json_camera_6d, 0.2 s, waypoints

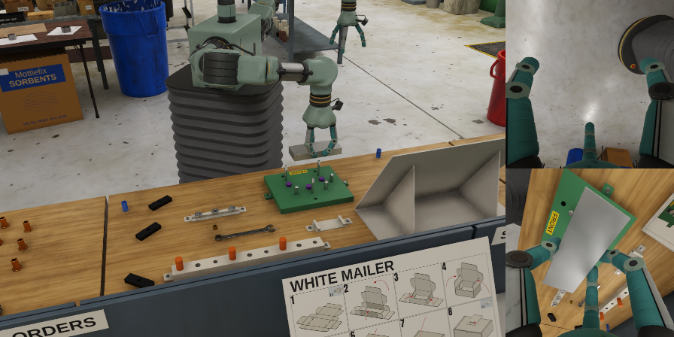R 194 -55 1313, 4 85 52, 24 50 -83, 46, tips 0 -52 148, 14 14 148, -15 14 148. L 409 -540 1937, 3 86 52, -35 49 -80, 142, tips 0 82 147, 71 -41 147, -71 -41 147. Base. Camera 788, -3 -86 -52
{"right": {"position": [0.194, -0.055, 1.313], "rotation": [0.970, -0.155, 0.189, 0.241, 0.497, -0.834], "gripper": 0.046, "thumb": [0.000, -0.052, 0.148], "index": [0.014, 0.014, 0.148], "middle": [-0.015, 0.014, 0.148]}, "left": {"position": [0.409, -0.540, 1.937], "rotation": [0.937, 0.158, -0.313, -0.349, 0.493, -0.797], "gripper": 0.142, "thumb": [0.000, 0.082, 0.147], "index": [0.071, -0.041, 0.147], "middle": [-0.071, -0.041, 0.147]}, "base": [0.000, 0.000, 0.000]}

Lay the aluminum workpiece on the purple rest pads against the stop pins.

{"right": {"position": [0.169, -0.044, 1.306], "rotation": [0.970, -0.148, 0.192, 0.241, 0.500, -0.832], "gripper": 0.030, "thumb": [0.000, -0.025, 0.144], "index": [0.007, -0.003, 0.142], "middle": [-0.008, -0.002, 0.142]}, "left": {"position": [0.409, -0.540, 1.937], "rotation": [0.937, 0.159, -0.312, -0.349, 0.494, -0.796], "gripper": 0.142, "thumb": [0.000, 0.082, 0.147], "index": [0.071, -0.041, 0.147], "middle": [-0.071, -0.041, 0.147]}, "base": [0.000, 0.000, 0.000]}
